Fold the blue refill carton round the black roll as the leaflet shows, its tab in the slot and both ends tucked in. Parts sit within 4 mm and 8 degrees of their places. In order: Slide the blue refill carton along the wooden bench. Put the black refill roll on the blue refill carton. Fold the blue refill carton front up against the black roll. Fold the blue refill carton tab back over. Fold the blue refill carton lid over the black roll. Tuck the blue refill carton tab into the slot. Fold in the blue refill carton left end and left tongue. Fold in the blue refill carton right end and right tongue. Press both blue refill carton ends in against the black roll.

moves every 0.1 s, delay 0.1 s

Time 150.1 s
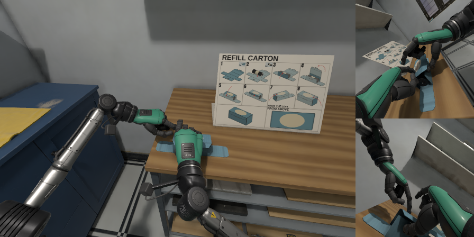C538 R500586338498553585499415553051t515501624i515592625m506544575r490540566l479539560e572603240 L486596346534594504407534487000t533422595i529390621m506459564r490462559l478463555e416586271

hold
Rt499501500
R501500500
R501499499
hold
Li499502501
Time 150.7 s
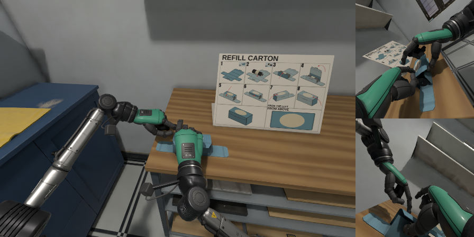C538 R500586338498553585499415553051t515502624i515592625m506544575r490540566l479539560e573603240 L486596345534594504407535487000t533422595i529390621m506459564r490462559l478463555e416586271

hold
hold
R499502502 L500501499
R498503504 L499502498
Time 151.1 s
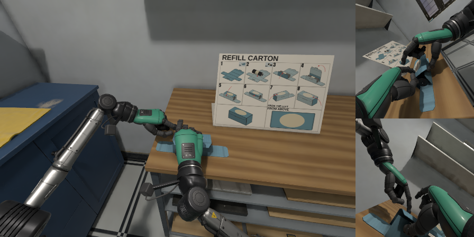C538 R500587338498553585499415553051t515502624i515592625m506544575r490540566l479539560e572603240 L486596345534594504407535487000t533422595i528390622m506459564r490462559l478463555e416586271

R498503504 L499503497
R499502504t501501501 L500503497
Li500502500
hold
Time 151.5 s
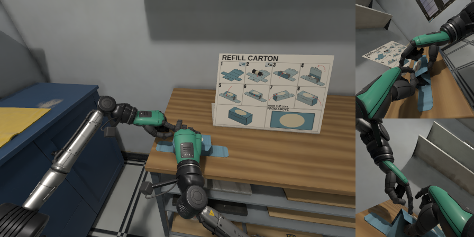C538 R499587340498553585499415553051t514501625i515592625m506544575r490540566l479539560e572603241 L486597344534594504407535487000t533422595i528390621m506459564r490462559l478463555e415586270

Rt501501500 Li501503501
hold
Li502503501
L500501498
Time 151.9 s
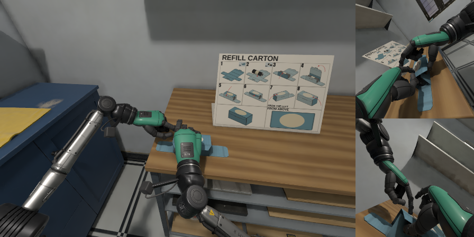C538 R499587340498553585499415553051t515501625i515592625m506544575r490540566l479539560e572603241 L486597344534594504407535487000t533422595i528389621m506459564r490462559l478463555e415586270

R500501501 L500501497
L500501497i501503502
Rt501502500 L500502498i501504502
L500505500
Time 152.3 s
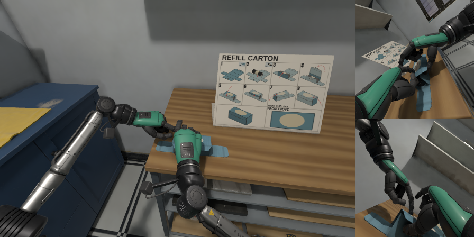C538 R499588340498553585499415553052t515501624i515592625m506544575r490540566l479539560e572603241 L485597343535594504407535486000t533422595i529389621m506459564r490462559l478463555e415587269

L499508501i501504501
L499511502500500501500
R500500500i500497498 L499513503
R500501496t500501500i500491489 L500511502i500508503
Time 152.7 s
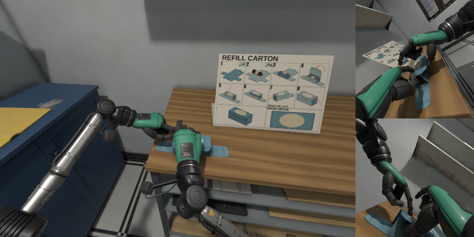C538 R499588340498553585499415553051t515501624i515591625m506544575r490540566l479539560e572603241 L485600344536593505408536486000t533422595i530385619m506459564r490462559l478463555e415587269

R499503491499501500500t500504500i500490493m500500499 L501509501i499509503
R498505484495501500500t500515500i501490502m500500497r500500498l500500498
R497505479490502500500t501527495i501484501r500500497l500500497 Li499510504
R499499484487504500500t502532491i502477496m500500497 Li498511505
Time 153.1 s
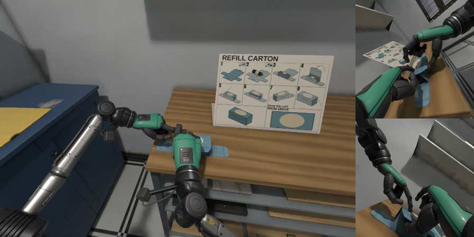C538 R499590333499559581500419559030t515515624i516577622m506544572r490540565l479539558e571604237 L485600345537593505408537486000t533422595i531384618m506459564r490462559l478463555e415588269

R501494494486506500500t500492495i500506492m500500502r500500501l500500502 Li498512505
R503492503487507501500t499478503i499514494e479500511 Li498513506
R503493508488507501500t499482504i499513495l500500502e479498514 Li498514506
R503497511491505501500t501509494i501494494m500500499r500500499l500500499e483498513 Li498515506
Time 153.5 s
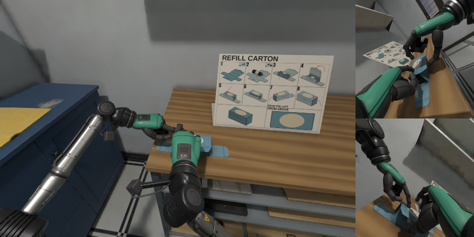C538 R500587332505573568506432573039t515508623i515580613m506544574r490540566l479539560e562605241 L485600345537593505408537486000t533422595i530384619m506459564r490462559l478463555e415588269

R503499512494503500500t500503492i500501498m500500501r500500501l501500500 Li498517506
R503500508497502500500t499497494l500500501 Li498518506
Rt498494494m500500501l500500501 Li498518507
Rt499503499i500497499m500500499r500500499l500500499 Li498519507
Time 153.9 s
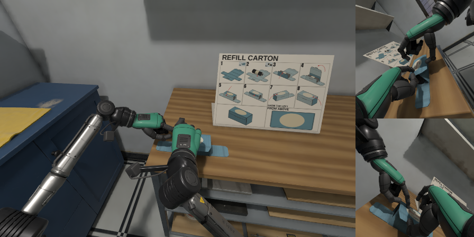C538 R500587335507577564509436576035t515511615i515580611m506543575r490540566l479539560e559604243 L485600345537593505408538486000t533422595i529385619m506459564r490462559l478463555e415588269

Rt501512500i502489497m500500497r500500497l500500497 Li498520507
Rt500500497i500501500m500500499r499500500l501500500 Li498522506
Rm500500501r500500501l500500501 Li498522506
R500501502 Li498522506
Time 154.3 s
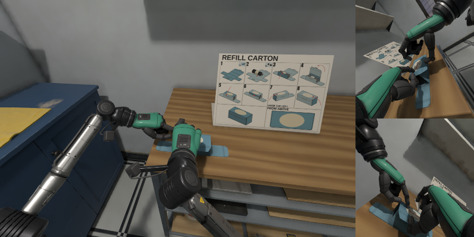C538 R500587335507577564509436576030t515515612i516578611m506543573r490540565l479539559e559604243 L485599345538592505408538486000t533422595i529387620m506459564r490462559l478463555e415588269

R500501503
Li499522506
hold
hold
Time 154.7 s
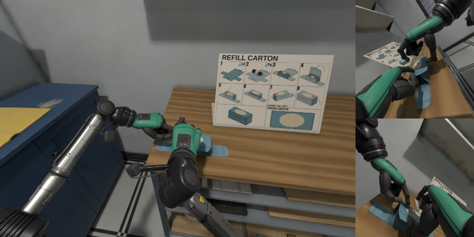C538 R500587335507577564509436576034t515513610i515580611m506544574r490540566l479539560e559604243 L485599345538592505409538486000t533422595i530387620m506459564r490462559l478463555e415588269

Li497523506
hold
hold
R501503502 Li497524506
R503507504e508497503 L499509501
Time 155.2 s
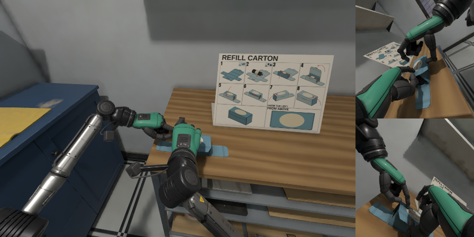C538 R501588336507577564509436576034t515513610i515580611m506544574r490540566l479539560e559604243 L485599345538592505409538487000t533422595i530388621m506459564r490462559l478463555e415588269

R503509505e511496506 L499509500i496525506
R501509505e510496506
R500509505e506498504 L499509500i496525505
R500508505e503499502 L498509500
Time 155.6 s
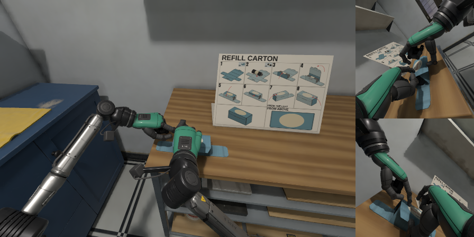C538 R501591337507577564509436576034t515513610i515580611m506544574r490540566l479539560e563603246 L485599344538593505408538487000t533422595i529389621m506459564r490462559l478463555e415588269

R501508506 L498510499i497525505
R501507507
R501504507
R500502506 L498510500i499525505
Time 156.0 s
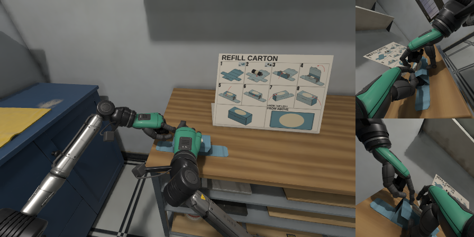C538 R502593339507577564509436576034t515513610i515580611m506544574r490540566l479539560e563602246 L485599344538593505408538486000t533422595i527390621m506459564r490462559l478463555e415588269

R500501505
R500500504t501500500
Rt501501500
Li500525505
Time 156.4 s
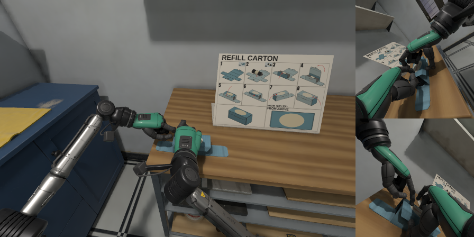C538 R502593340507577564509436576035t515512610i515580611m506544574r490540566l479539560e563602246 L485599344537593505408538486000t533422595i527390621m506459564r490462559l478463555e415588269

hold
hold
hold
hold
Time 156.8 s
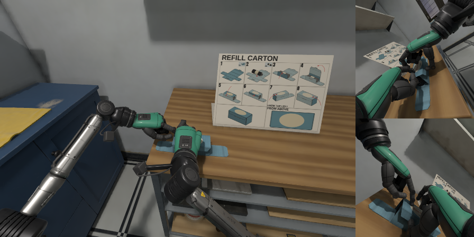C538 R502593340507577564509436576035t515512610i515580611m506544574r490540566l479539560e563602246 L485599344537593505408538486000t533422595i529390621m506459564r490462559l478463555e415588269

hold
hold
R499500503t500502499 L498510500
R499500504
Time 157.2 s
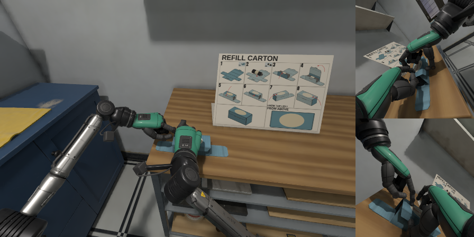C538 R502593340507577564509436576035t515512610i515580611m506544574r490540566l479539560e563602246 L485599344537593505408538486000t533422595i529390621m506459564r490462559l478463555e415588269

R499499504
hold
hold
Li498524506
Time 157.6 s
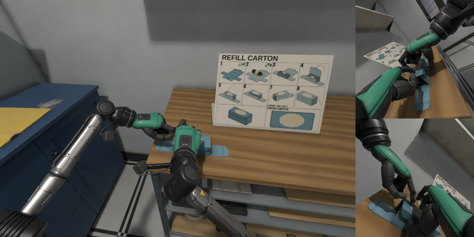C538 R502593341507577564509436576034t515513610i515580611m506544574r490540566l479539560e563602247 L485599344537593505408538486000t533422595i529390621m506459564r490462559l478463555e415588269

Rt500502500
hold
hold
R499498503 L499509501
R499497503 L499507501i499523505
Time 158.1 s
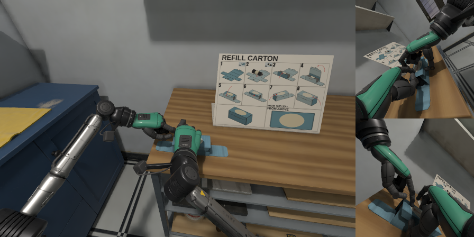C538 R502593341507577564509436576034t515513610i515580611m506544574r490540566l479539560e563602247 L485599344538593505409538486000t533422595i529390622m506459564r490462559l478463555e415588269

L500507501
R500497502 L499507501
Rt501503499 L499507501i498522504
R499497502
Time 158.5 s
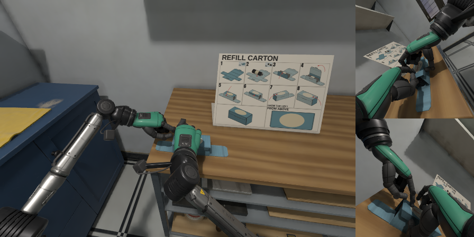C538 R502593341507577564509436576035t515512611i515580611m506544574r490540566l479539560e563602247 L486598344537593505408537486000t533422595i529393622m506459564r490462559l478463555e415587269

Li498521504
Li498519503
Rt500504499 Li498518503
Li498517503
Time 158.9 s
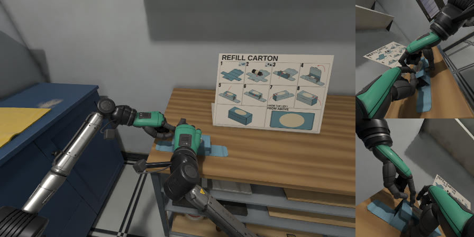C538 R501593341507577564509436576035t516512611i515580611m506544574r490540566l479539560e563602247 L486598344537593505408537486000t533422595i529394622m506459564r490462559l478463555e415587269

hold
hold
R499497502 L500507500i498516503
L501507500
R499497502t500505498 L501506500
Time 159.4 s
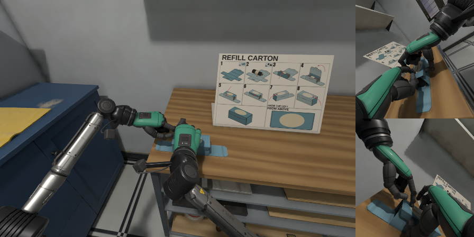C538 R501593341507577564509436576035t515512611i515580611m506544574r490540566l479539560e563602247 L486598344537593505408537486000t533422595i528394622m506459564r490462559l478463555e415587270

Li499513503
L500507500i500512503
R499496501 Li500511503
Li501511503
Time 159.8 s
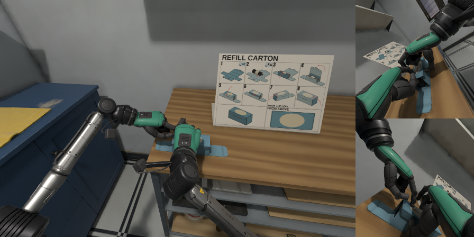C538 R501593341507577564509436576034t515513610i515580611m506544574r490540566l479539560e563602247 L486598344536593505408537486000t533422595i527394622m506459564r490462559l478463555e416587270

Li501511503
Li501510503
L501507499
hold
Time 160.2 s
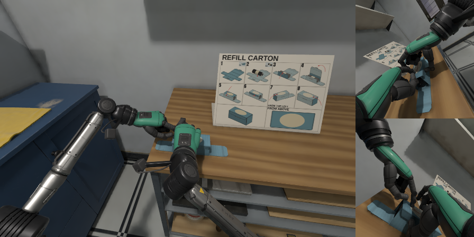C538 R501592341507577564509436576034t515513610i515580611m506544574r490540566l479539560e563602247 L486598344536593505408537486000t533422595i528393622m506459564r490462559l478463555e416587269

R499498500t501504499 L501507499i501510503
R499498499 Li502509503
R499499498 L501507499
Li502508503
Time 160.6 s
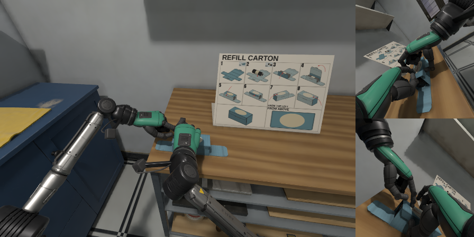C538 R501593341507576564509435576034t514513610i515580611m506544574r490540566l479539560e563602247 L486598345537593505408537486000t533422595i529393622m506459564r490462559l478463555e416587269

Rt503504498 Li501507502
hold
L502507499
Li501506502
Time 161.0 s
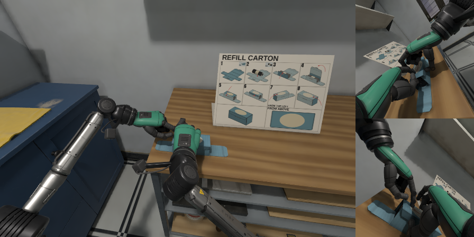C538 R501593341507576564509435576034t515513610i515580611m506544574r490540566l479539560e563602247 L486598345537593505408537486000t533422595i529393622m506459564r490462559l478463555e416587269

hold
Li500505502
Rt504503498 Li500505502
hold
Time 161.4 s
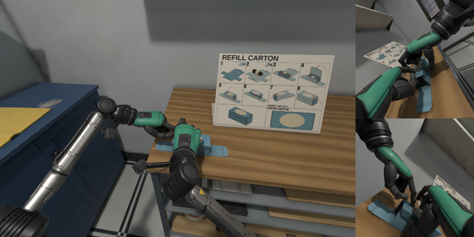C538 R501593341507576564508435576034t515513610i515580611m506544574r490540566l479539560e563602247 L486598345537593505408537486000t533422595i529392622m506459564r490462559l478463555e416587270

Rt504503499 Li501505501
Li501505501
Li501504501
hold
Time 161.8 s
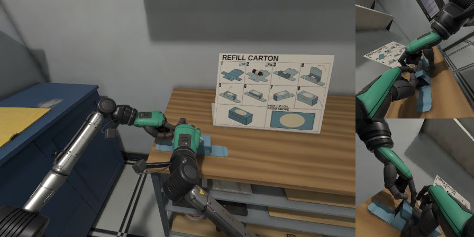C538 R501592341507576564508435576034t516513610i515580611m506544574r490540566l479539560e563602247 L486598345536593505408537486000t533422595i529391621m506459564r490462559l478463555e416587270

hold
L501506499
R500499499 Li500504502
R500500499t502503499 L500506499
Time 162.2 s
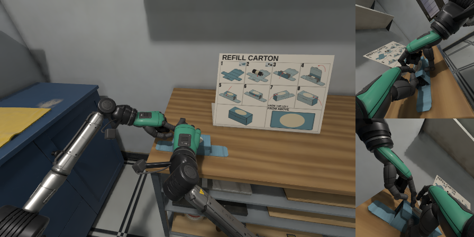C538 R501593341507576564509435576034t517513610i515580611m506544574r490540566l479539560e563602247 L486598345536593505408537486000t533422595i529390621m506459564r490462559l478463555e416587269

hold
R500500500 Li500505502
hold
Rt501503499
